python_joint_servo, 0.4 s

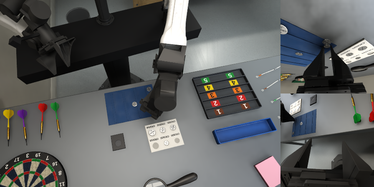R joints 50 -70 162 43 111 -116, 256 -219 113, 70 28 -66, -16 -83 -53, 75. L joints 27 37 81 39 79 -24, 483 72 16, 25 -33 -91, 80 60 0, 15. Camera 665 -49 631, -39 13 -91, 32 95 0
right.servo_j([0.868, -1.226, 2.821, 0.753, 1.933, -2.029])
right.gripper.move(0.075)
left.servo_j([0.466, 0.649, 1.414, 0.685, 1.386, -0.423])
left.gripper.move(0.015)

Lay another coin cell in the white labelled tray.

left.servo_j([0.426, 0.646, 1.375, 0.559, 1.432, -0.273])
